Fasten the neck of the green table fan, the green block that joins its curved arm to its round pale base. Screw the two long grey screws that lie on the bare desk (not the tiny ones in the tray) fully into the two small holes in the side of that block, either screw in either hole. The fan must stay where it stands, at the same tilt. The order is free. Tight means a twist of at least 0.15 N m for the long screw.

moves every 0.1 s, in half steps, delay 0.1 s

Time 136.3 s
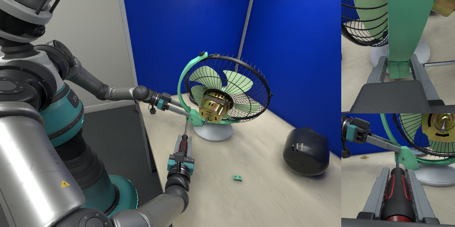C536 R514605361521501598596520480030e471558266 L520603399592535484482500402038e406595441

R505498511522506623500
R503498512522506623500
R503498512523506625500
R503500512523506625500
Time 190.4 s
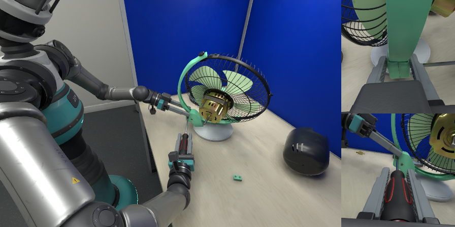C536 R515605364519495598598490480030e473561269 L520603400593535485483501401038e406595442

R510492524519504587500
R511492526518506586500
R510492524516506582500
R510494524515506578500
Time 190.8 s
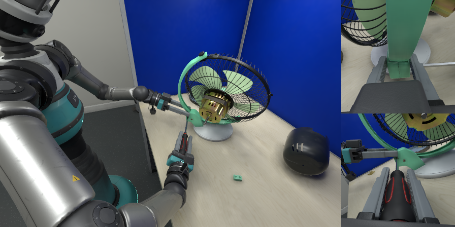C536 R515605364525496597583552481030e473559269 L520603400593535485483501401038e406595441

R512496523516506576500
R510496524514508572500
R510496524511508565500
R510496524507506543500
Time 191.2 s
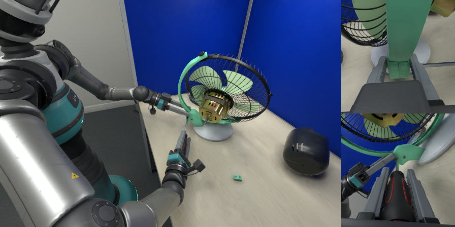C536 R516606364528500596543589488030e474557268 L520603400593535485483501401038e406595441

hold
hold
hold
R506496515 L494500479
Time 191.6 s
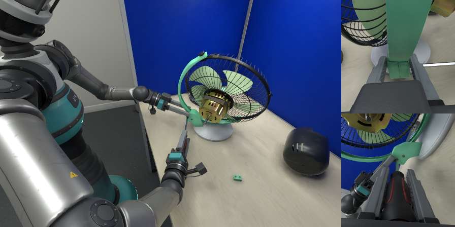C536 R516606364529501596527596491030e474556268 L520603400593535485483501401038e406595441

R502496506 L495500483
R501496497 L497500486
R501496487 L495500489
R501496480 L497500493
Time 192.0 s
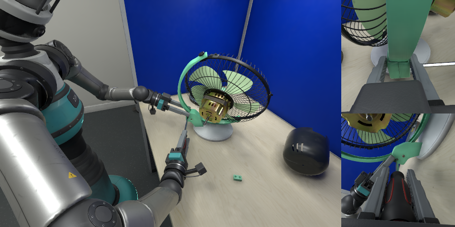C536 R516605363530502595526596490030e473556267 L520603399593535485484501401038e406595441

R496498476500500496500
R493498473496498474500
R495498472491498447500
R495496476488498423500
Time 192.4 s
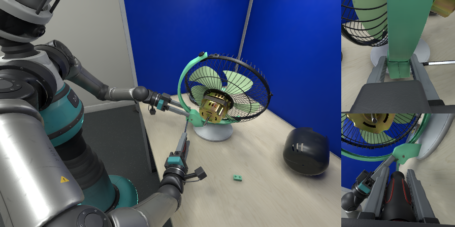C536 R515605358530501595534593488030e471555264 L520603399593535485484501401038e406596441

R492496480484496409500
R493496483483496405500
R494498490486496413500
R495498493491498445500
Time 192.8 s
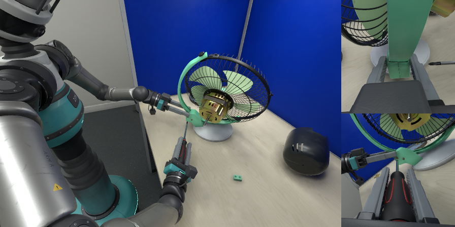C536 R514604354525495597586546480030e469557263 L520603399593535485484501401038e406596441

R497500499496500480500
R500500500
hold
R500498496 L498500494498504501524
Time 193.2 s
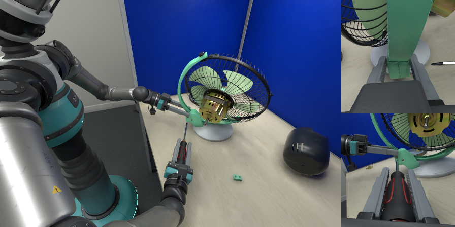C536 R513604353524495597593531479030e468557263 L520603399593535485484501401038e406596441

R493500473
R489502446499504498500
R491504419496520491500
R495504405492534481500 L501500502
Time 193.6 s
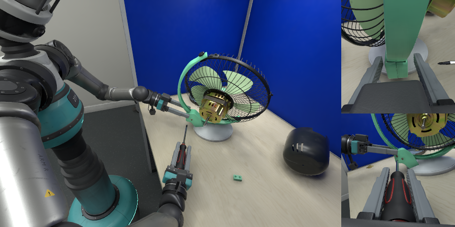C536 R512604347525495597593530478030e466556260 L519603398592535483482500402058e406595441

R498508399489540479500
R500512399486542477500 L498500501
R502520400482544477500 L493502503
R503526406481542480500 L486506502499500498500
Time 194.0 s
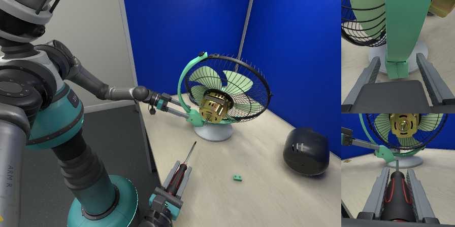C536 R511606326550497587586514451030e454551250 L519603398592535483482500402062e406595442

R502536441488526487500 L480508504498500496500
R501542476e519522514 L476508504500500496500
R501538497 L470504500500502494500
R503524501 L463498494499504492500
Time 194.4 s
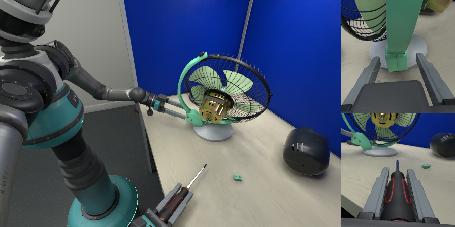C536 R511614312566499575575500434030e452552250 L515604399593533483482500402062e401596442

R498518501 L455490484498506490500
R500510500 L450484477498508490500
R499506503 L448482474498508490500
L449482476498508490500
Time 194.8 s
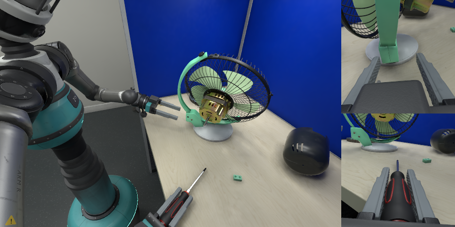C536 R511618312566499575575500434030e454555252 L506602396594526478477500403062e391596443

R500500500 L457484479496506491500
L470488484497504493500
L484494492
L495498498
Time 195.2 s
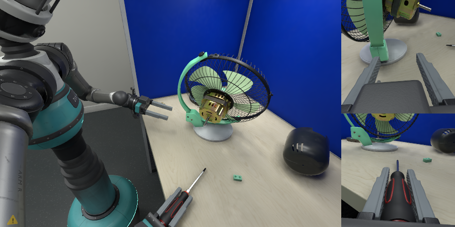C536 R511618312566499575575500434030e454556252 L496599392594520474473500404062e381596441

L500500500500502500500
hold
hold
R500504500
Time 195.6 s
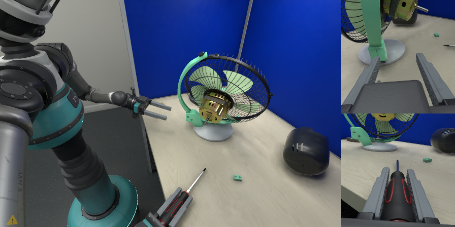C536 R511618312566499575575500434030e454556252 L496599392594519473472500404062e381595442

R500508500
R500506500
hold
hold
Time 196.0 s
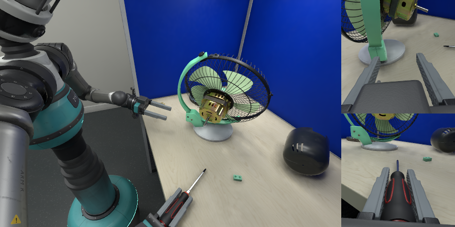C536 R511619312566499575575500434030e455556252 L496599392594519473472500404062e381595442

R500502500500502500520
hold
hold
hold
hold
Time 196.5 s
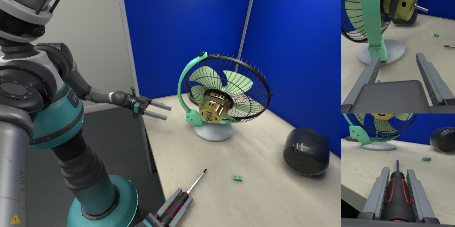C536 R511619312567499575575500433030e455556252 L496599392594519473472500404062e381595442

hold
hold
hold
hold
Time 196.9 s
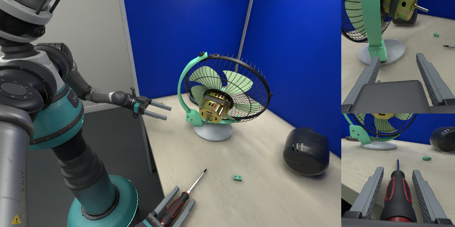C536 R511619312566499575575500434050e455557252 L496599392594519473472500404062e381595442

hold
R497496499
R493490494
R494478492
R494460492
R498452496493500505500
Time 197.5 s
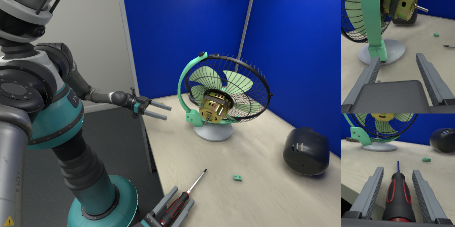C536 R510617311566499575575500434050e453554251 L496599392594519473472500404062e381595442

R503456501481500512500
R507468508470502521500
R509478511460502529500
R506488508462502529500
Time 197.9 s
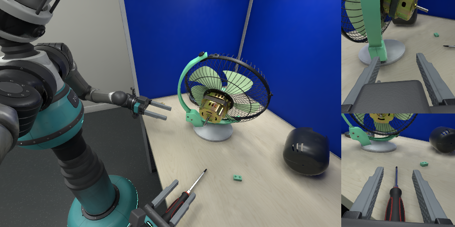C536 R510608311567514573574499433050e444542245 L496599392594519473472500404062e381595442

R503496503473502520500
R503500503483502511500
R503500503489500509500
R503500501489500509500
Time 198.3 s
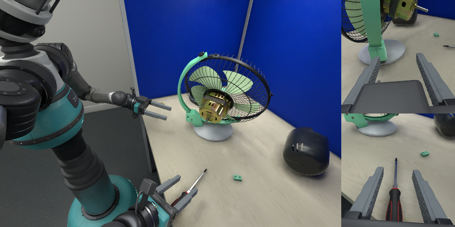C536 R511606313563541566573497432050e436535242 L496599392594519473472500404062e381595442

R503500501489500509500
R504500500488502507500
R504498500488502507500e481520495 Le499500498
R502498506487500510500e476532495 Le501500497
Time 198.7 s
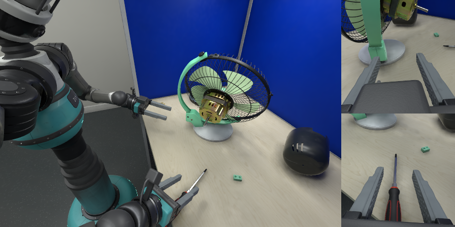C536 R512606313561549562573496432050e435535242 L496599392594519473472500404062e381595442

R502500506483500511500e482534499
R504500505484500513500
R507500501484502513500
R506500504482502514500
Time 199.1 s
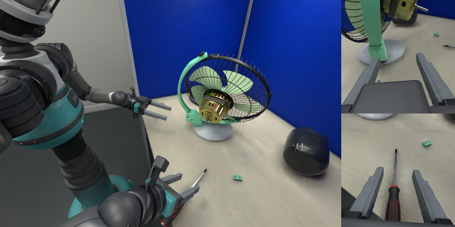C536 R512606314556560557573496432050e432541242 L496599392594519473472500404062e381595442

R507500506478502515500
R509506505469502524500
R509512507459502532500
R510516509454502536500
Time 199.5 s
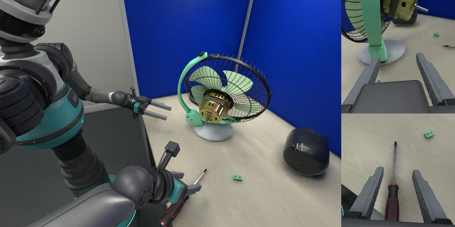C536 R514607315545579541573494432050e446540245 L496599392594519473472500404062e381595442

R510518509452502537500e617478560 Le499500498
R509524507452502537500e617474575
R509526507455502533500e606478584
R507524506464502528500e581486577
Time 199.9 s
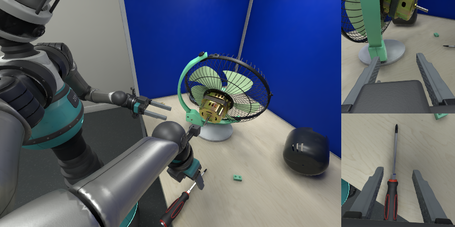C536 R515610318523596515574492433050e465536256 L496599392594519473472500404062e381595441

R504516505474502521500
hold
R500504500
R499502498500500500500
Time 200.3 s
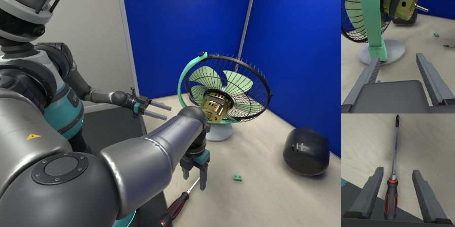C536 R516614319507600496575492434050e477534268 L496599392594519473472500404062e381595441

hold
R499502503500500500471
R496510506
R493520509500498500500
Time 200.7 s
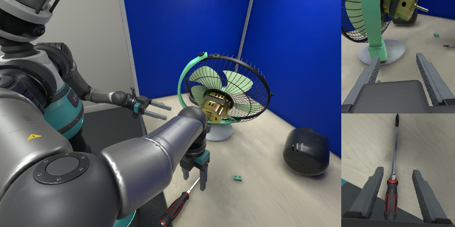C536 R516614319507600495575492434050e477534268 L496599392594519473472500404062e381595441

R495530509
R498534505
R501532502
R502524499
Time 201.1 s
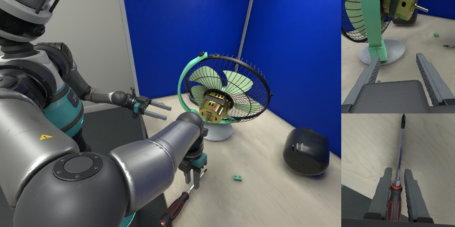C536 R515620320507600495575492435021e479536270 L496599392594519473472500404062e381595441

R502516499
R500510500
hold
hold
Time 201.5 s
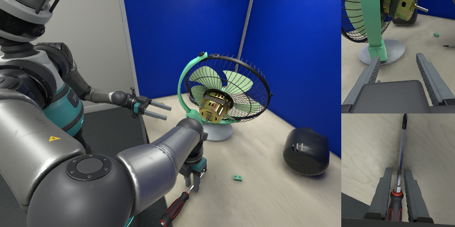C536 R516623321507600495575492435020e479538271 L496599392594519473472500404062e381595441

R498500496500500500480
R498496494
hold
hold
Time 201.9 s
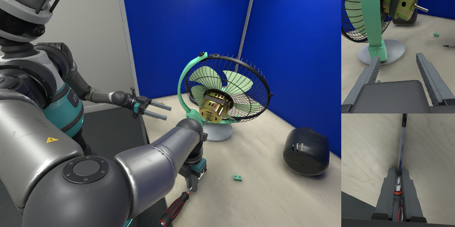C536 R515623320507600495575492435006e479538270 L496599392594519473472500404062e381595441

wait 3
R500496500
R500484500
R504472500500498500500
R522466502500488500500
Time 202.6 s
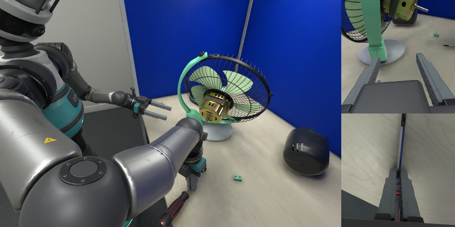C536 R515622320507600495575492435005e478537270 L496599392594519473472500404062e381595441

R544466501499476498500
R571474503500460496500
R590484504500448496500
R597492505498444494500
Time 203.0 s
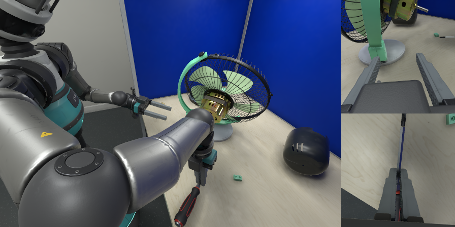C536 R527615320510599498588491453005e481535273 L496599392594519473472500404062e381595441

R600496507497444493500e529504549
R600498507499444492500e528504553
R599502505499444492500
R593506505496446491500
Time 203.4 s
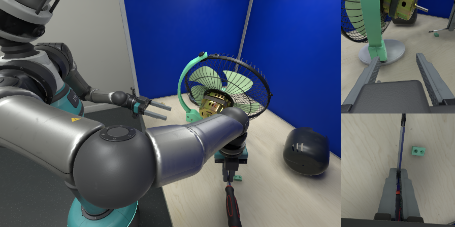C536 R548614322514599503599486493005e487537285 L496599392594519473472500404062e381595441

R587508506494450492500
R569514504497462493500
R544526501498476494500
R522530500498488496500
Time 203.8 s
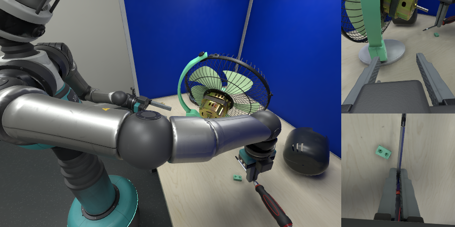C536 R564616323518598507596481522005e491542297 L496599392594519473472500404062e381595441

R506524500
R502516499
R500510500
R500508500
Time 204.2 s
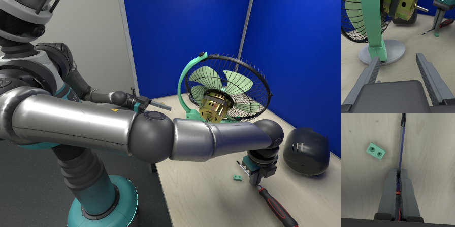C536 R566622322519598508594480528005e492547303 L496599392594519473472500404062e381595441

hold
R500500500
hold
R500498500497500499514
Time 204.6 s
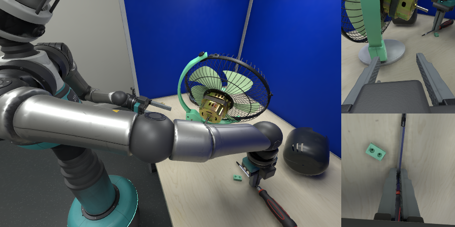C536 R566622322519598508594480527005e492547303 L496599392594519473472500404062e381595441

hold
R500502500500500500500
hold
R500502500
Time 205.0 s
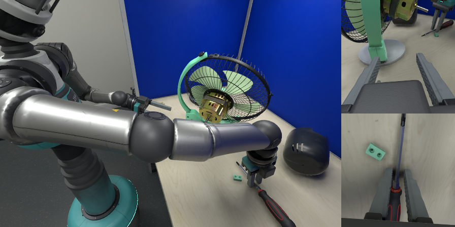C536 R566622322519598507594480528019e492547303 L496599392594519473472500404062e381595441

R499492498
R497484499
R495474498
R492468497
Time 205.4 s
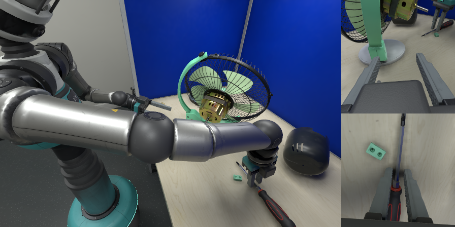C536 R566621322519598507594480528019e491546302 L496599392594519473472500404062e381595441

R484464493500500496500
R472468490503500490500
R460470486505500487500
R448470484507498484500
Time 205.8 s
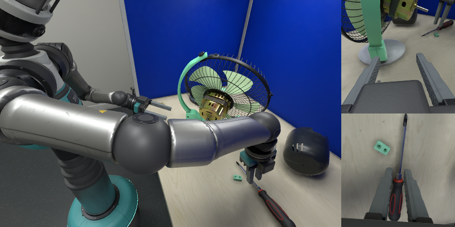C536 R563614321523597507593476527019e489540290 L496599392594519473472500404062e381595441

R439472482508498482500
R430470481509498479500
R420466479512498476500
R416462480513498473500
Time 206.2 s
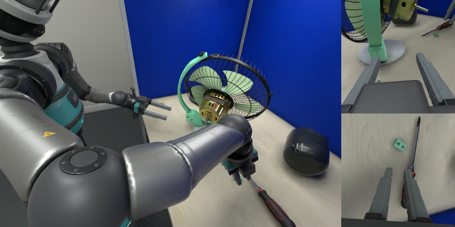C536 R550607316536592512589462526019e478535269 L496599392594519473472500404062e381595441

R426468483510500477500
R445476488506500482500
R472488494
hold
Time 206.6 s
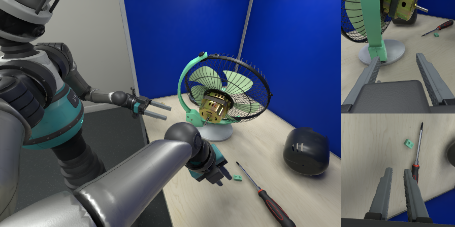C536 R535600312552583517580445523019e461537253 L496599392594519473472500404062e381595442

hold
hold
hold
R500500500
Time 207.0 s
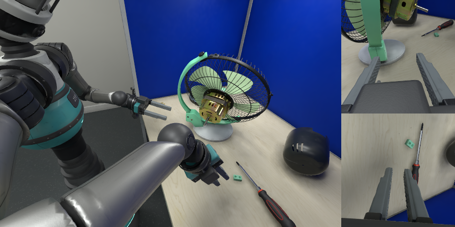C536 R534600312553583517580445524019e459537252 L496599392594519473472500404062e381595441

R500500500502500499500
hold
R498500501500500500500
hold
hold
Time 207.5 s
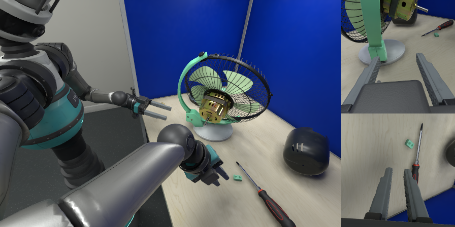C536 R534600312553583518580444523019e459537252 L496599392594519473472500404062e381595441

hold
hold
hold
hold
